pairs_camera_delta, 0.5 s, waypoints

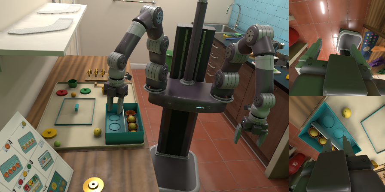R -133 58 1002, -10 90 42, -93 -24 30, 38. L 473 211 1022, -8 86 50, -99 -13 7, 94. Base. Camera 681, 8 -86 -50

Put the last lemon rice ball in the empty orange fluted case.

R: position x=-51 y=+21 z=-25 rotation rx=-1.9 ry=+18.0 rz=+10.1 | L: position x=+0 y=+0 z=+0 | base forward=+0 left=+0 turn_left=+0.0
